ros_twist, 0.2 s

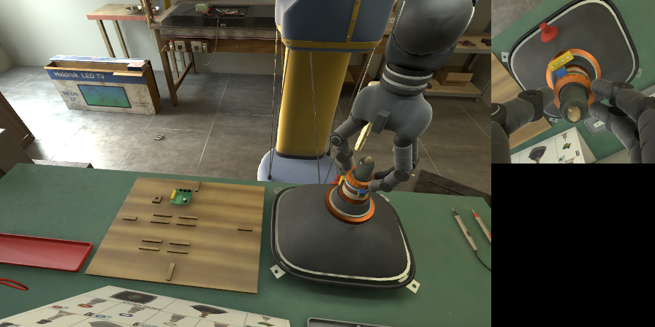R 843 -29 267, -1 1 -100, 58 82 0, 41, tips 0 -33 177, 15 30 178, -15 31 178. Base. Camera 1207 -216 625, -71 -9 -70, -11 99 -1

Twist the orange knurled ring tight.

twist: {linear: {x: 0.003, y: -0.002, z: 0.008}, angular: {x: 0.00, y: 0.00, z: 0.00}}
gripper: {position: 0.039}
thumb: {thumb_x: 0.000, thumb_y: -0.025, thumb_z: 0.004}
index: {index_x: 0.000, index_y: 0.013, index_z: 0.001}
middle: {middle_x: 0.000, middle_y: 0.020, middle_z: 0.005}
cmd_vel: {linear: {x: 0.000, y: 0.000}, angular: {z: 0.00}}
